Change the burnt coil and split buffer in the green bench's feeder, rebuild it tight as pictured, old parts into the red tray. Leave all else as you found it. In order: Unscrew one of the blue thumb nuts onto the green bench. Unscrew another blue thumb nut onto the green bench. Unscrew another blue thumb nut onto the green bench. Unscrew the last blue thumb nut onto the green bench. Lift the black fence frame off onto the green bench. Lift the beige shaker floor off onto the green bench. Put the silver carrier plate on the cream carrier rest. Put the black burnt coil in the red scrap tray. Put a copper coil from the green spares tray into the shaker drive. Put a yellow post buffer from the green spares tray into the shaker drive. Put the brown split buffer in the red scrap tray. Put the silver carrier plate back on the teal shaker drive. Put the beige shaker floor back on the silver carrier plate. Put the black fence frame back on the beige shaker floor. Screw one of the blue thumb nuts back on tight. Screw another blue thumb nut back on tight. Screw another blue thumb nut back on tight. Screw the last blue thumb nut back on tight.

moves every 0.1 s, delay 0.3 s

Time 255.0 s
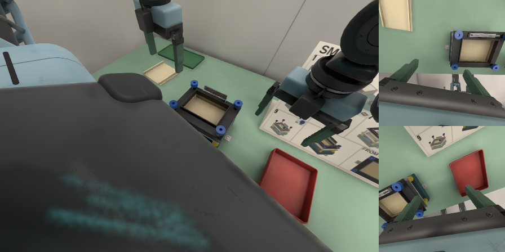C557 R558567293500600500568500427110e601537233 L486554340500600499568500427110e409505336 E547558

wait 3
L499500501500501499500
L497500501499502499500
L496501501499503499500e495503498
L496501502499503499500e494502497
L495501502499504498500e493504497
L495501502499504498500e491506497
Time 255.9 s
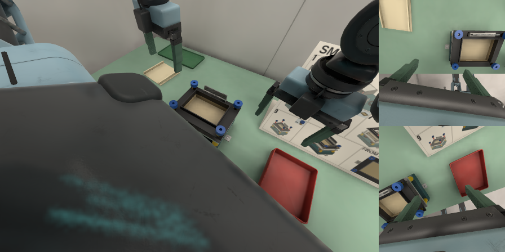C557 R558567293500600500568500427110e601537233 L485554340501600498566498425110e408506336 E547558

L494502502499505497500e491509497
L494503502498507497500e491511498
L495503501498508496500e491512498
L495504501498509496500e491513498
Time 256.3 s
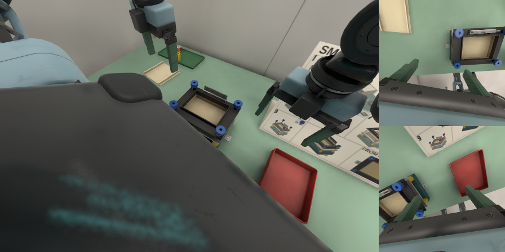C557 R558568293500600500568500427110e601537233 L483554341504600496561495421110e404509335 E547558

L496504500498510496500e492515499
L497504500498511495500e492516499
L499506499498512494500e493516499
L500506498498513494500e494517500
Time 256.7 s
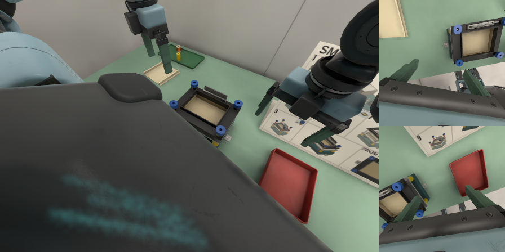C557 R558568293500600500568500427110e601537233 L481556342510599492549488414110e400515334 E547558

L502506497499514494500e496520502
L504506497499516493500e498521503
L506507495499517493500e500521504
L508506494499518493500e503521506
